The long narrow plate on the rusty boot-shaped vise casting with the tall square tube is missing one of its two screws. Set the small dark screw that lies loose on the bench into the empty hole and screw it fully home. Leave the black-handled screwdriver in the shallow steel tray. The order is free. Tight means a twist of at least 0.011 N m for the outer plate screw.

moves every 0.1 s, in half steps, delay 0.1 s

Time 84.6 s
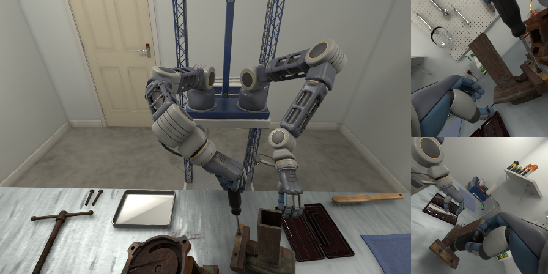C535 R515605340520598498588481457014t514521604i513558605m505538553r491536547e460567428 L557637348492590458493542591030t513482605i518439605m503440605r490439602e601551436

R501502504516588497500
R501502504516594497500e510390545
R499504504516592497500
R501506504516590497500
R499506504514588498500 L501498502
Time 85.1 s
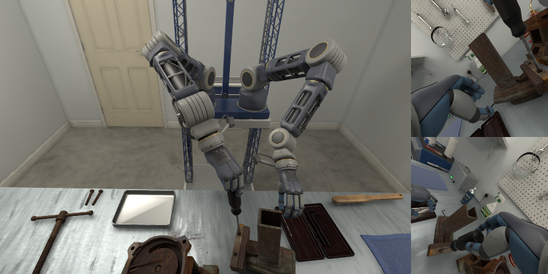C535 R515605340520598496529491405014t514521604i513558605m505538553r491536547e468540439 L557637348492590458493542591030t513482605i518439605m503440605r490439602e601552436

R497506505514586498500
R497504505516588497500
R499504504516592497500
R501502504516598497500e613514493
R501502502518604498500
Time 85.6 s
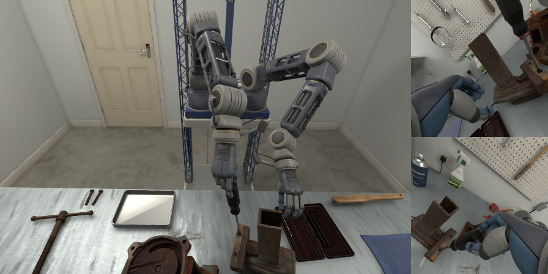C535 R514605340519598494450504414014t514521604i513558605m505538553r491536547e501530442 L557637348492590458493542591030t513482605i518439605m503440605r490439602e601552436

R499502503518606498500 L499498503
R501502504518600498500
R501502504516590497500
R502502506512572498500
R502500506510552499500
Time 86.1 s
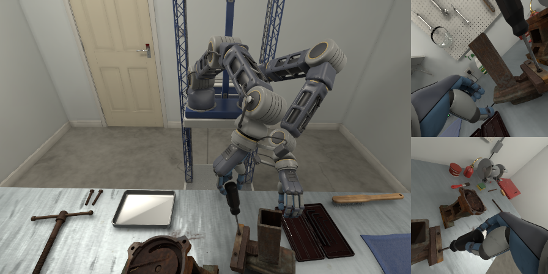C535 R514605340517598493403515481014t514521604i513558605m505538553r491536547e515550431 L557638348492590458493542591030t513482605i518439605m503440605r490439602e601551436

R500490506506528500500
R497482503502506499500
R499482503496480501500
R499490503492458502500
R499494503489436504500
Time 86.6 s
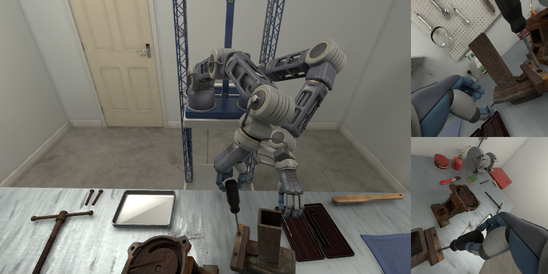C535 R514603340516598494404514478014t514521604i513558605m505538553r491536547e515549432 L557637348492590458493542591030t513482605i518439605m503440605r490439602e601551436

R499496503486422502500 L501498502
R501496504484410503500
R501498504482400504500e431436539
R503498501482396502500
R501498502482398502500 L499496503
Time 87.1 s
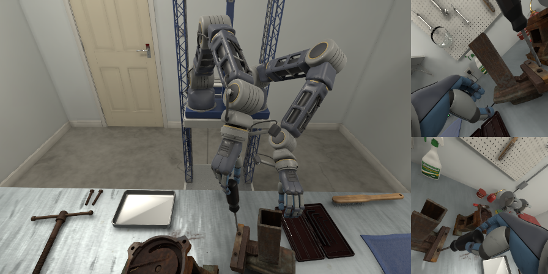C535 R514603341518598495452504412014t514521604i513558605m505538553r491536547e500530443 L557637348492590458493542591030t513482605i518439605m503440605r490439602e601552436

R501498502482404502500
R501498502484412503500 L499498503
R500496500486416502500
R500494500485414501500
R496494499483412499500 L501498502
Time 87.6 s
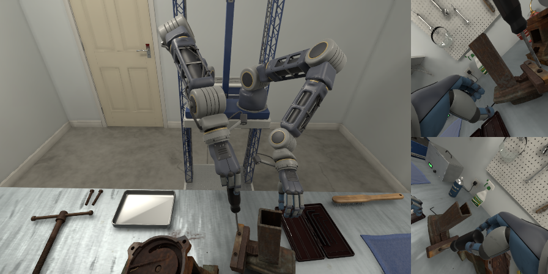C535 R515603341518598496533490406014t514521604i513558605m505538553r491536547e468539440 L557637348492590458493542591030t513482605i518439605m503440605r490439602e601551436

R496494499483408499500
R496496501484404501500
R496498501484408503500
R499502503486426502500
R501504504490450501500
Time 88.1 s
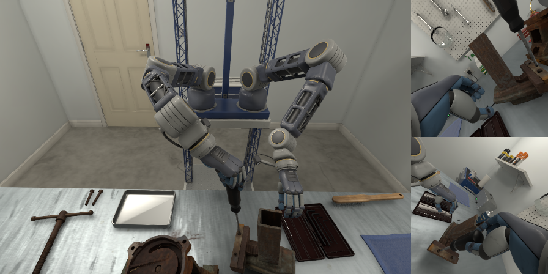C535 R514603340519598497590481460014t514521604i513558605m505538553r491536547e461566428 L557637348492590458493542591030t513482605i518439605m503440605r490439602e601551436

R501502504496476501500
R501498504500492500500
L499498503
L499498503
hold
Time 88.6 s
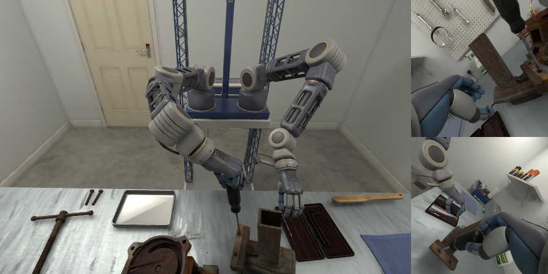C535 R515603341520598498594481470014t514521604i513558605m505538553r491536547e465569426 L557637348492590458493542591030t513482605i518439605m503440605r490439602e601551436

hold
R501500504
R502504506
R502510506
R501510504500504500500 L501498502
R501506504502520499500e470494512
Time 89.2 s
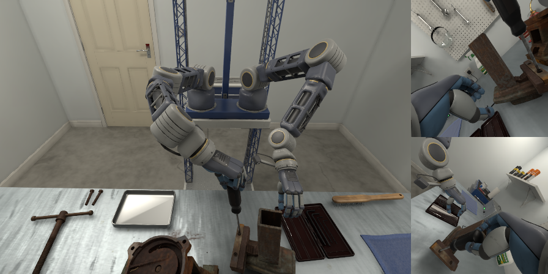C535 R515605341520598498593481469014t514521604i513558605m505538553r491536547e463569426 L557637348492590458493542591030t513482605i518439605m503440605r490439602e601551436

R501506502508540498500
R501506502512568498500
R503506501516590497500
R503508503518598496500
R501510504518594496500
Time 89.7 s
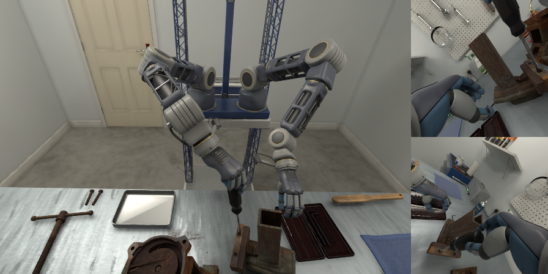C535 R516605341520598496556485419014t514521604i513558605m505538553r491536547e459550436 L557637348492590458493542591030t513482605i518439605m503440605r490439602e601551436

R499510504518590496500
R497510503516586497500 L501498502
R499510503514582498500
R499508504516584497500
R499508504516590497500e627492503
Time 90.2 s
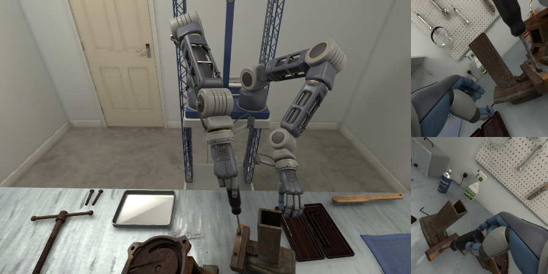C535 R515605340520598495482498402014t514521604i513558605m505538553r491536547e491530443 L557637348492590458493542591030t513482605i518439605m503440605r490439602e601551436

R499508503516596497500 L499496503
R499508503518602498500
R501506504520604498500 L499498503
R503506503518598498500
R501506504516588497500
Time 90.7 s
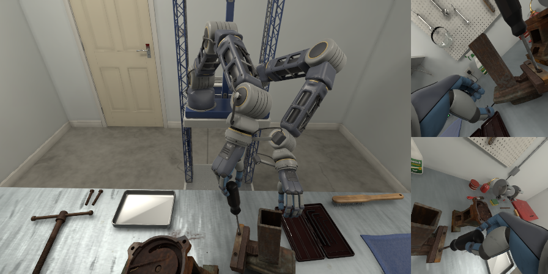C535 R514605340518598493413512452014t514521604i513558605m505538553r491536547e513540437 L557637348492590458493542591030t513482605i518439605m503440605r490439602e601551436

R501506504514574498500
R502506506510558499500
R500496506506534500500
R497486505504510499500
R496484501498484501500
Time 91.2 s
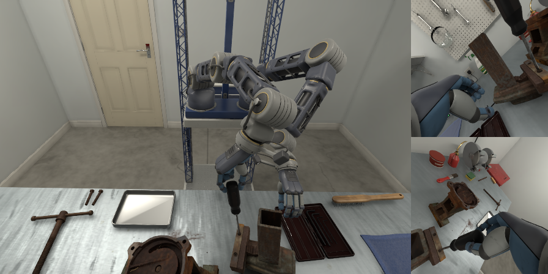C535 R514604340516598494402516493014t514521604i513558605m505538553r491536547e516558428 L557637348492590458493542591030t513482605i518439605m503440605r490439602e601551436

R498488501492462502500
R501494504488442502500 L501498502
R499498504486426502500 L501498502
R499496504484416503500
R501496502482404504500
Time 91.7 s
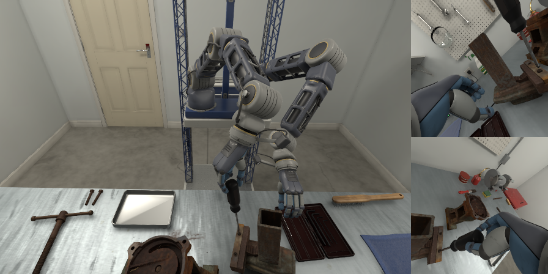C535 R514603340518598493420510441014t514521604i513558605m505538553r491536547e512536439 L557637348492590458493542591030t513482605i518439605m503440605r490439602e601551436

R501498502482398504500e419450529
R501498504482400504500
R501498504484406503500
R501498502484410501500
R500498500484414501500
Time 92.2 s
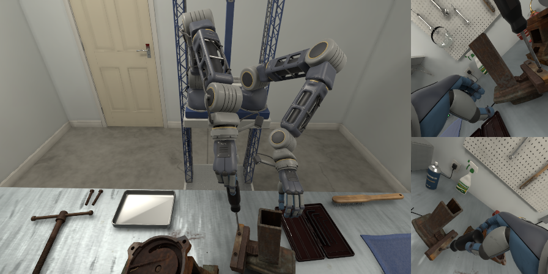C535 R515603341519598495496496400014t514521604i513558605m505538553r491536547e486530443 L557637348492590458493542591030t513482605i518439605m503440605r490439602e601551436

R498496501484416501500
R498494501485414501500
R496492499485410501500
R496494499484404501500
R494498502482400502500 L501498502
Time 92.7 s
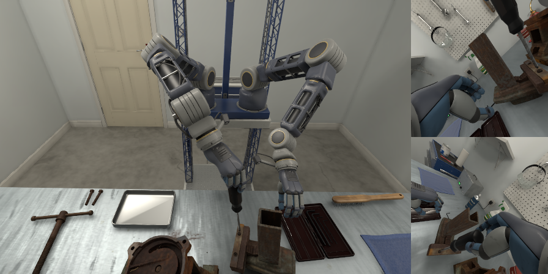C535 R515602341519598497570484430014t514521604i513558605m505538553r491536547e458554434 L557637348492590458493542591030t513482605i518439605m503440605r490439602e601551436

R495502504484416501500
R499504504490440501500
R501500504494468502500
Le504506499
L499498503
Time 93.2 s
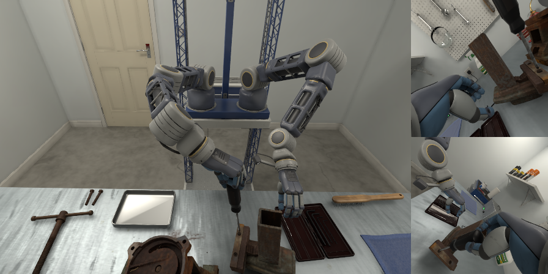C535 R514603341520598498594481471014t514521604i513558605m505538553r491536547e465568426 L557637348492590458493542591030t513482605i518439605m503440605r490439602e601551436

hold
hold
hold
L501498502
hold
R499502504
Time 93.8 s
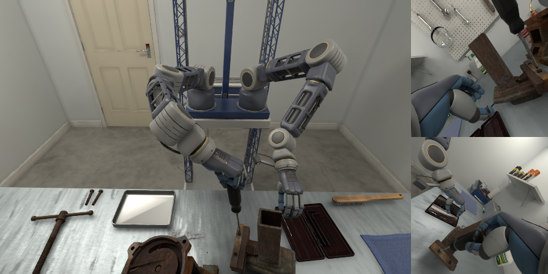C535 R515603341519598498594481470014t514521604i513558605m505538553r491536547e465568426 L557637348492590458493542591030t513482605i518439605m503440605r490439602e601552436

R501508504
R501510504
R501510502500504500500
R501506502504520499500e475498512
R501502504508540498500
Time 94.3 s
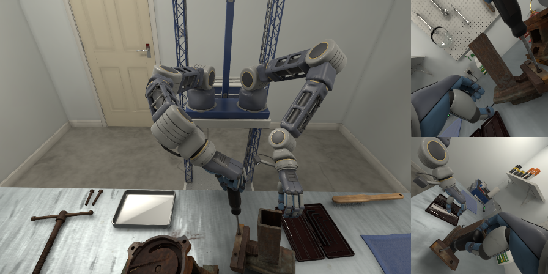C535 R515605341519598498592481465014t514521604i513558605m505538553r491536547e462568427 L557637348492590458493542591030t513482605i518439605m503440605r490439602e601552436

R501502502512568498500
R501502502516590497500
R501504504518598496500
R499506504518594496500
R499506504515588495500 L501498502
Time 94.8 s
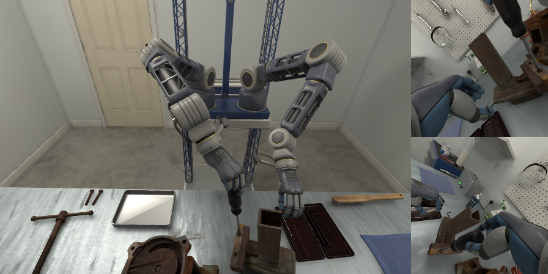C535 R516605341520598497542488410014t514521604i513558605m505538553r491536547e464543438 L557637348492590458493542591030t513482605i518439605m503440605r490439602e601552436

R497506503513584496500
R497506503514580498500
R499506503516582497500
R499504503516586497500
R501504504516590499500
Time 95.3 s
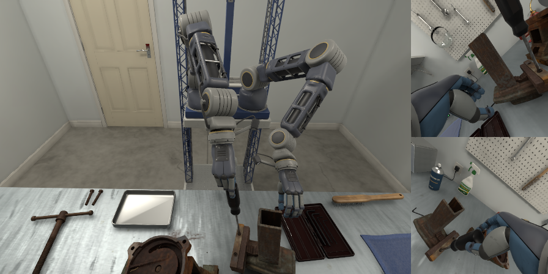C535 R514606340521598494468501405014t514521604i513558605m505538553r491536547e497529443 L557637348492590458493542591030t513482605i518439605m503440605r490439602e601552436

R501504504518598498500e602534484 L499496503
R501502504518604498500
R501504502518600498500
R503502503516592499500
R501504504514578498500
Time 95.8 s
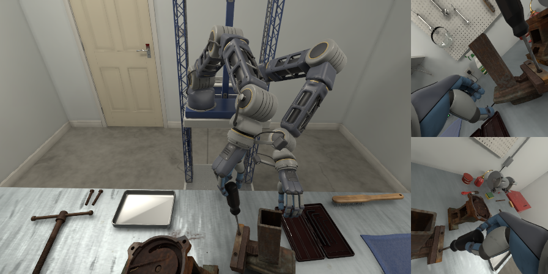C535 R514606340517598493407514465014t514521604i513558605m505538553r491536547e516544435 L557637348492590458493542591030t513482605i518439605m503440605r490439602e601552436

R504502505512560498500
R500494506508536499500
R499484504
R497480503498488501500
R497488503494464502500 L501498502
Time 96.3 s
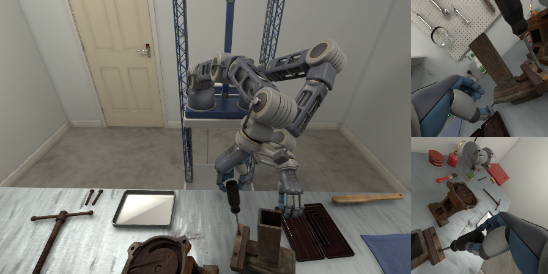C535 R514604340516598494402516489014t514521604i513558605m505538553r491536547e517555429 L557637348492590458493542591030t513482605i518439605m503440605r490439602e601551436

R499494503488442502500
R501498502486424502500
R501496504484412503500 L499498503
R501496504482404504500e438430541
R501498504482400502500
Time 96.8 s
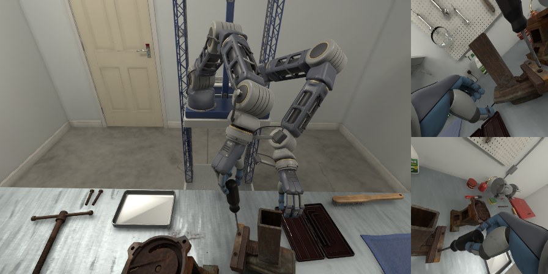C535 R514603341518598494432508427014t514521604i513558605m505538553r491536547e510533442 L557637348492590458493542591030t513482605i518439605m503440605r490439602e601552436

R501498502482402502500
R501498502482408504500
R500498500484414503500
R500496500486418502500
R498496501485418501500
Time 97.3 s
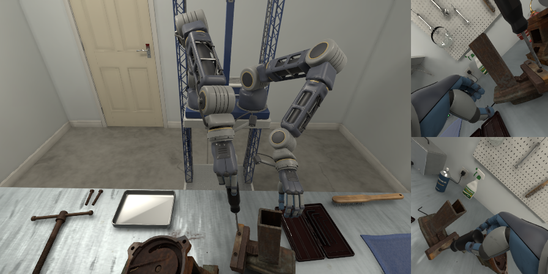C535 R515604341519598495509494401014t514521604i513558605m505538553r491536547e481532442 L557637348492590458493542591030t513482605i518439605m503440605r490439602e601552436

R498494501485414501500
R496494499485412501500
R496494499484406501500 L501498502
R496496501484402501500
R497500503485414501500
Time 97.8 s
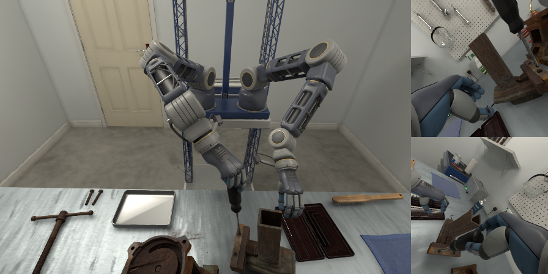C535 R515602340519598498579483441014t514521604i513558605m505538553r491536547e459559432 L557637348492590458493542591030t513482605i518439605m503440605r490439602e601552436

R501504504487434500500
R501502504492462501500
R501500504496484501500
L499498503
L499498503
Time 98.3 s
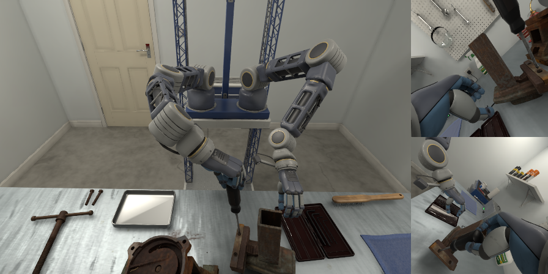C535 R515603341520598498594481471014t514521604i513558605m505538553r491536547e465568426 L557637348492590458493542591030t513482605i518439605m503440605r490439602e601552436

R499498503
R499498503
Rt502533486i506466483
R501500504 L501498502
R501504504
R501508504
